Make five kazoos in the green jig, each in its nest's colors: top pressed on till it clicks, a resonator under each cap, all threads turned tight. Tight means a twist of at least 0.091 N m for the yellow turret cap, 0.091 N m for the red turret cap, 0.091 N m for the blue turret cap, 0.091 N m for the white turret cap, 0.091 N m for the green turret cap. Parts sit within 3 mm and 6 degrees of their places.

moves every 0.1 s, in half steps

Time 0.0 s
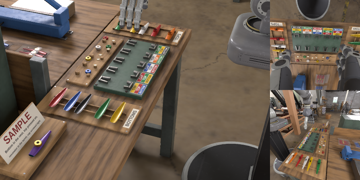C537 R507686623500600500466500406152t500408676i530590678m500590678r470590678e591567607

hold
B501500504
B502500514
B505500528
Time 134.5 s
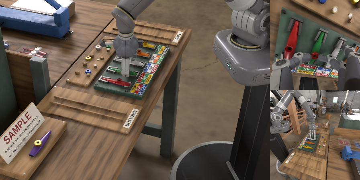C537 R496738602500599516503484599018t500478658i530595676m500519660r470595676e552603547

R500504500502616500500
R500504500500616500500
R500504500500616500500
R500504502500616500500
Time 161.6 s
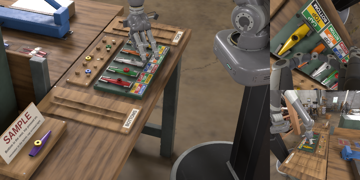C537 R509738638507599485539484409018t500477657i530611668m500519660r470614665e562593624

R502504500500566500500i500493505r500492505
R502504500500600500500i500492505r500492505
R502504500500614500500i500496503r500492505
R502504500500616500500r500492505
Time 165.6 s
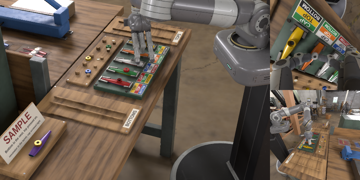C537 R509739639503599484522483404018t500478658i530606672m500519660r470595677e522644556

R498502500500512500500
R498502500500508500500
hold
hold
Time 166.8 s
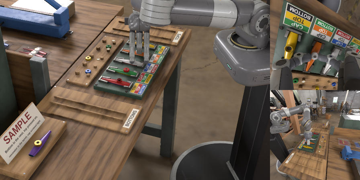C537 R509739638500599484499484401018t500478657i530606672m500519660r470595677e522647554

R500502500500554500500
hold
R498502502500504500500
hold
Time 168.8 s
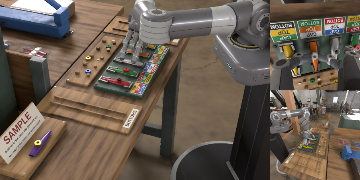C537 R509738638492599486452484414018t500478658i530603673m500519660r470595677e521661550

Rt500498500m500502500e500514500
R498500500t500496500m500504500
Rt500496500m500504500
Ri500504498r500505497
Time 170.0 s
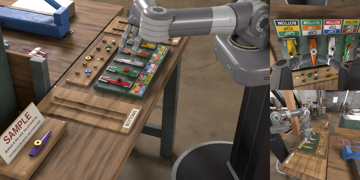C537 R508731639494599485463484408011t500480656i530622659m500514655r470621660e521659550

R471478509504422498500t500508496i500497503m500487494r500498502e500446520
R463492511504404498500t500498502i500503498m500506505r500504497
R461498510504394500500t500498502
R459498510506392503500
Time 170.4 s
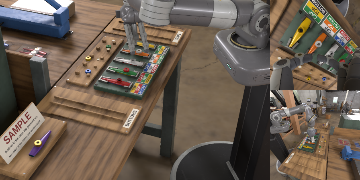C537 R500729641505599488537487408014t500480657i530625657m500517659r470624657e522647555

R461498510506392503500
R461500510504392502500
R461500510504392504500
R463500511503392506500
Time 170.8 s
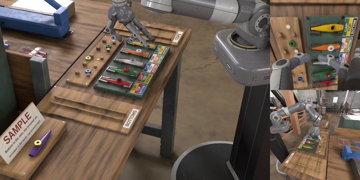C537 R492729644509600496590490457016t500479658i530625657m500518660r470625657e523638558

R463500511501392506500e511462515
R463500511499392506500e510462521
R463500511499392506500
R463502511499392506500
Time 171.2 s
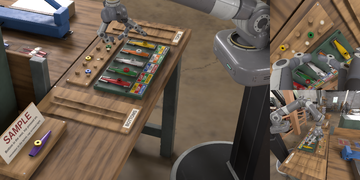C537 R484730646505600502592494539016t500479658i530625657m500518660r470625657e526628563

R463504513497394506500
R465506513498406504500
R469506511498424504500
R480504504498454502500
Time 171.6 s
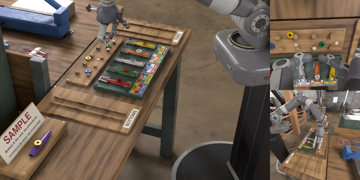C537 R475731649501600502539498592017t500479658i530625657m500518660r470625657e527621574

R490502503500482500500
R496502500500496500500
R500500500500500502500
hold
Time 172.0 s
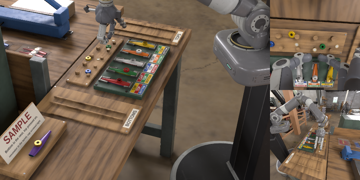C537 R474731649501600502534498594017t500479658i530625657m500518660r470625657e527621575

hold
hold
R500512500
R502524500
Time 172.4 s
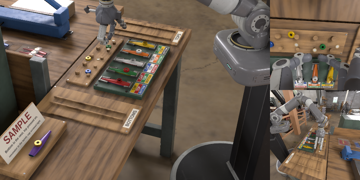C537 R475733649500600502535498594017t500479658i530625657m500518660r470625657e527621576

R502534500e486524499
R500538502
R500536500
R500526500500500500500
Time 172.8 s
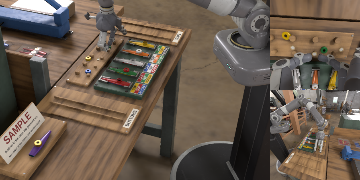C537 R475741649501600501535498594017t500479658i530625657m500518660r470625657e524626576

R502516500
R500508500
hold
hold
Rt500505500m500496500
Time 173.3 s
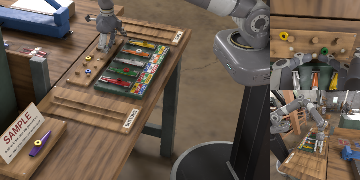C537 R475742649501600502535498594017t500479658i530625657m500518660r470625657e523627576

Rt500506500m500495500
R500500500m500495500
Rt500504500m500495500
Rt500499500i500499501m500499499r500499501
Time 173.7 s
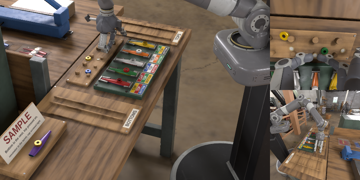C537 R475742649501600502535498594010t500483658i530625657m500516661r470625657e523627576

Rr500498502
Rt500499499i500498502r500497503
Rt500501499m500498499r500498501
hold
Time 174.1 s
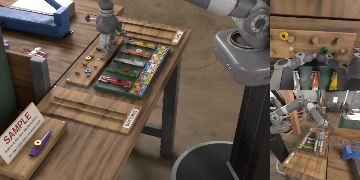C537 R475742649501600502535498594010t500482658i530623659m500515660r470622660e523627576

R500498500
R500492500
R502482500500498500500
R508462501500490500500
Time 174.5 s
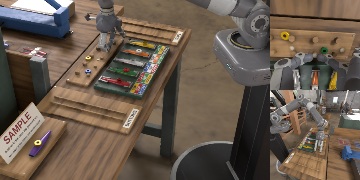C537 R475741649500600502534498594010t500482658i530623659m500515660r470617664e524626576

R518446504500478500500
R543448508500448500500
R563462512500422500500
R563480512500424498500
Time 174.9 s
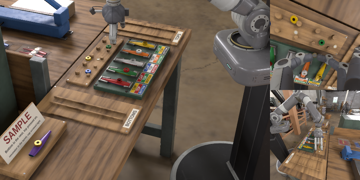C537 R481731651499600502505498600010t500482658i530623659m500515660r470617664e532612579

R551494509500436498500
R546500506500442498500
R545500508500442498500
R547500508500442500500
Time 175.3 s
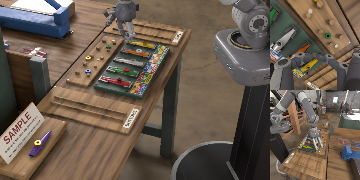C537 R494729653499600502451498587010t500482658i530623659m500515660r470617664e540602585

R547502508500444500500e530472527
R545502508500444498500
R547502508500440498500
R559502512498426498500
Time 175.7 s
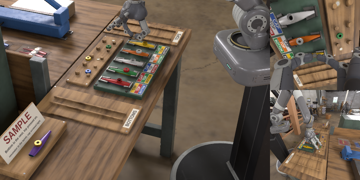C537 R505730655498600501417498556010t500482658i530623659m500515660r470617664e548595592

R567502514500418500500
R549502511500438500500
R526502504500468498500
R508502499500488498500
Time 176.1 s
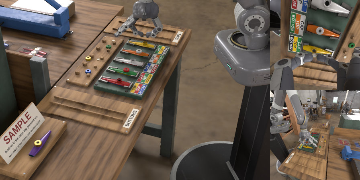C537 R515730657498600501401498513010t500482658i530623659m500515660r470617664e555590600

hold
hold
hold
hold
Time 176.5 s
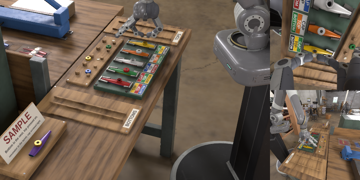C537 R516731657498600501401498512010t500482658i530623659m500515660r470617664e555590600

R502510502
R502522502
R500528502
R500526500
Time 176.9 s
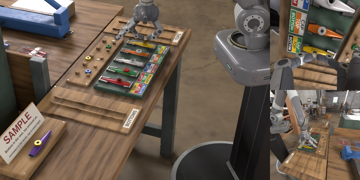C537 R516735657499600500401499512010t500482658i530623659m500515660r470617664e553592601

R502518500
R500510500t500501500r500504496
R500504500m500499500r500502499
Rt500499500m500501500r500501500
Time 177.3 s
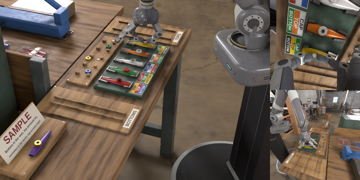C537 R516737657499600501401498513010t500482658i530623659m500515660r470616664e552593602

Rt500497500m500503500
hold
Rt500499500i500501499r500503497
Rr500506495
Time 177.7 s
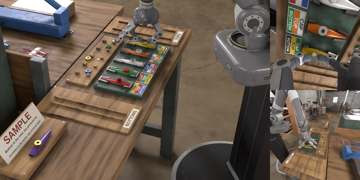C537 R516737657498600501401498513014t500480658i530623659m500517660r470616664e552593602

Ri500502498r500505496
Rr500505496
Ri500503497r500505496
hold
Ri500504497r500503497
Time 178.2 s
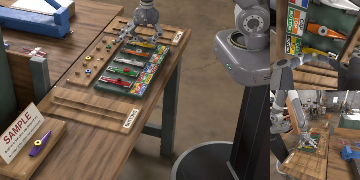C537 R516737657498600501401498512015t500480658i530622660m500518660r470622659e552593602

Rr500503497
Ri500502498
R500494500r500504496
R498486500t500496500m500504500
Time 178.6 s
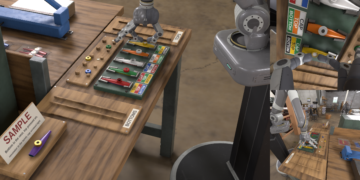C537 R516737657498600501401498512015t500480658i530625657m500518660r470622660e552593602

R490472499500498502500t500494500m500506500
R476462500500496504500t500495500r500503497
R446470501499492506500
R411486502499486508500e476518498
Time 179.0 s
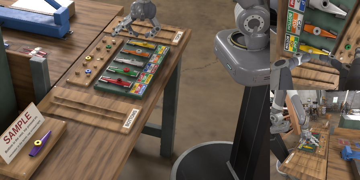C537 R510730657495600500401495509025t500475658i530625657m500523660r470621660e554591601

R389502504501482510500e459530504
R381510503501482512500r500503497
R387514504499482512500
R401514503499484512500
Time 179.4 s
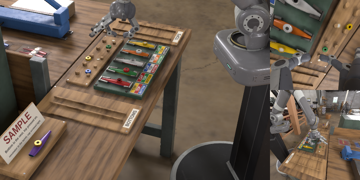C537 R484732658488599499401488495026t500474658i530625657m500524660r470620661e544599604

R432510502501490510500r500503497
R466504501
R488500501500498504500
Rr500503497
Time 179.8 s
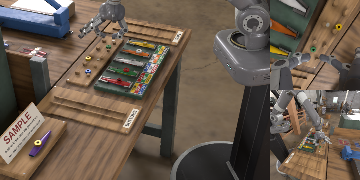C537 R474733658484599498402484490026t500474658i530625657m500524660r470619662e541603606

R500500500
Rr500506495
Rr500507494
Rr500505496
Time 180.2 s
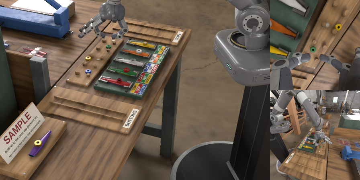C537 R474733658484599498402484490026t500474658i530625657m500524660r470620661e541603606

Rr500503497
hold
R500502500
R500512500
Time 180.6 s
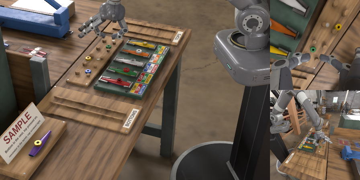C537 R474733658484599498402484490026t500474658i530625657m500524660r470624657e541603606

R500522500
R500534500
R500540498
R500534500
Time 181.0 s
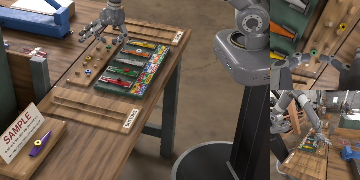C537 R474740658484599498402484490026t500474658i530625657m500524660r470625657e539606608

R502526500
R500516500
R500508500
R500504500
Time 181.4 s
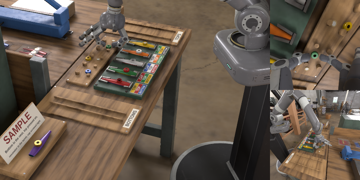C537 R474744658484599498402484490026t500474658i530625657m500524660r470625657e537608609

hold
hold
Rt500505500m500495500
hold
Rm500495500
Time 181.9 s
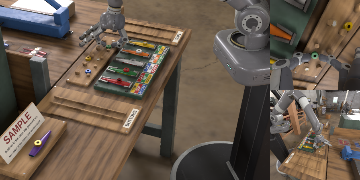C537 R474744658484599498402484490020t500477658i530625657m500520660r470625657e537609609

Rt500503500m500495500
Rt500499500m500498499
Rt500501498i500496504m500495497r500496504
Rt500502498i500493506m500494496r500493506
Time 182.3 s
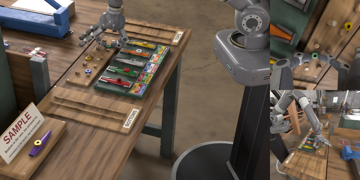C537 R474744658484599498402484490018t500478658i530624658m500519661r470624657e537609609

Ri500493506r500493506
Rt500504498i500492506m500493497r500492506
Ri500492506r500492506
Ri500492506r500492506
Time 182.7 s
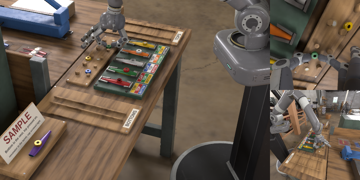C537 R474745658484599498402484490018t500478658i530614665m500519660r470615665e537609609

Ri500492505r500492505
Ri500492505r500492505
R500496500i500493504r500493504
R500488500i500493504r500492504
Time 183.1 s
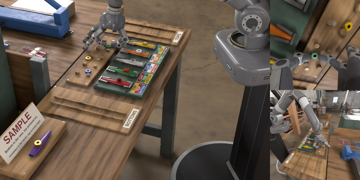C537 R474744658484599498402484490018t500478658i530605672m500519660r470605671e537608609

R502470498500498500500
R506448499500492500500i500496502r500494503
R520438500500474500500i500497501r500494502
R542442500500450500500e549458513
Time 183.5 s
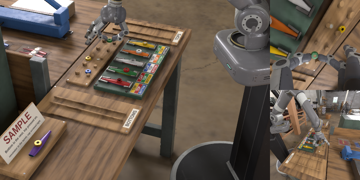C537 R476734658484599497403484480018t500478658i530599675m500519660r470597675e543602608

R560458502500428500500i500497501e552462527
R570480501500414500500i500496501e549470539
R574496499498408500500
R574500499498406498500
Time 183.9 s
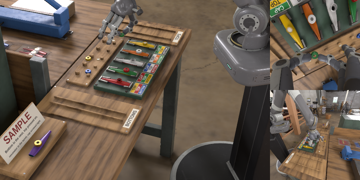C537 R491729657488599488433483428018t500478658i530594676m500519660r470594676e554595615

R576500499500404498500
R577500497500404498500
R573502497498410498500
R566502498498418498500
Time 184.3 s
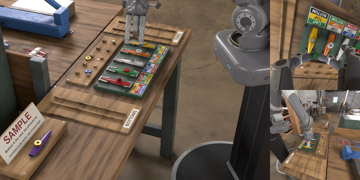C537 R508729657499599484497484401018t500478658i530594676m500519660r470594676e562592621

R552502499500436498500
R530500499500460500500e519494512
R512500497500482500500e513498511
R504500500500494498500
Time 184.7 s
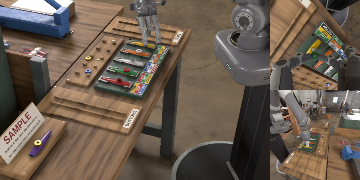C537 R516729657504599484530484406018t500478658i530594676m500519660r470594676e567590624

hold
hold
hold
hold
R500510500t500505498i500501500m500491496r500501500
